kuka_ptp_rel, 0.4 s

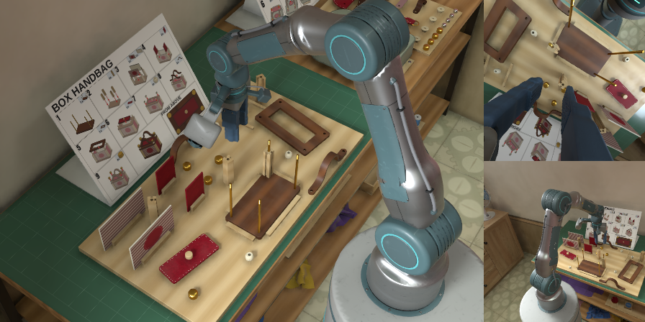R joints -1 21 109 0 50 -23, 526 8 203, -1 0 -100, -40 91 0, 38. Torso joints 176. Camera -260 774 1404, 45 -46 -76, -71 -70 0

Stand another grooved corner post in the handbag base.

PTP_REL {A1 -1.78, A2 5.42, A3 -0.05, A4 -0.12, A5 -5.36, A6 27.79}
